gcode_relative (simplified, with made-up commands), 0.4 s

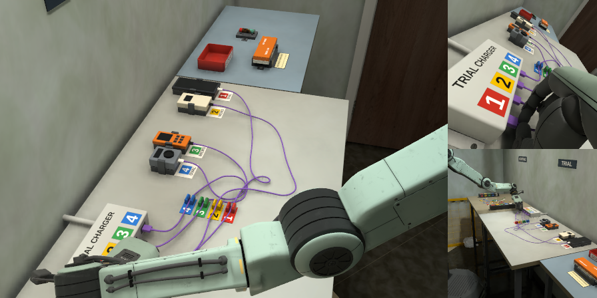R 581 405 868, 15 -8 -99, 39 -91 13, 0, tips 21 48 129, 26 65 131, 8 54 75, -13 51 67. Base. Camera 84 643 1620, 56 -55 -62, -70 -71 1

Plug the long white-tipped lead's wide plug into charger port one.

G91 G1 X6.3 Y4.7 Z0.6
